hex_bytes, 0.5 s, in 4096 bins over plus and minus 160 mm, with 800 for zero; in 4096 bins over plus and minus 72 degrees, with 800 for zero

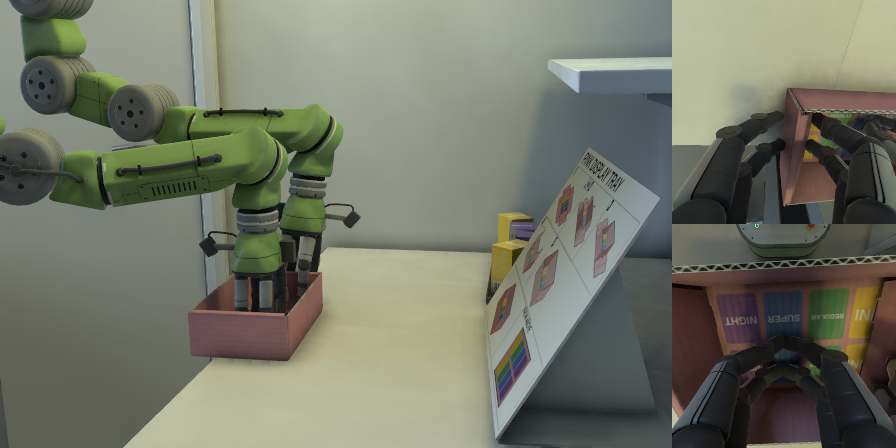R -116 389 1085, 1 100 1, 22 -1 98, 0, tips 19 -5 145, 18 4 145, -18 3 145, -18 -6 145. L -74 366 1219, -14 98 -10, -14 -12 -98, 29, tips 18 37 147, 18 -8 147, -18 -5 147, -18 34 147. Base. Camera 405, -1 21 98, 100 2 0

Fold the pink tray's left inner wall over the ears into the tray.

800800800800800800FEC80080080080080080080080080080080080080B7F584E800800800FFF80A63975A8009F5664800A296398005A16DE800800800
